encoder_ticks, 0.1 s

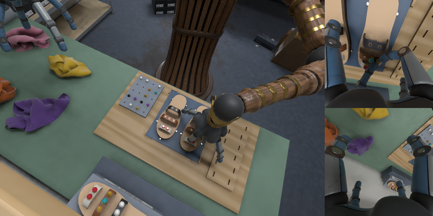R joints 93 92 -68 109 95 -95 -43, 555 -608 350, 28 1 -96, 47 87 14, 195, tips 0 -110 179, 109 0 179, 0 109 179, -109 0 179. L joints 21 80 -88 84 79 -90 12, 739 10 77, 0 0 -100, -64 77 0, 10, tips 0 15 162, 130 0 170, 0 -15 162, -130 0 170. Torso joints 265. Camera 945 -174 743, -42 0 -91, -13 99 6
3109,3095,1279,3293,3130,971,1555,195,0,-110,179,109,0,179,0,109,179,-109,0,179,2285,2958,1042,2998,2952,1020,2187,10,0,15,162,130,0,170,0,-15,162,-130,0,170,265

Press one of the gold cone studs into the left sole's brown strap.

3109,3095,1279,3292,3130,971,1555,195,0,-110,179,109,0,179,0,109,179,-109,0,179,2285,2957,1042,2997,2952,1020,2187,7,0,14,161,129,0,170,0,-13,161,-130,0,170,265
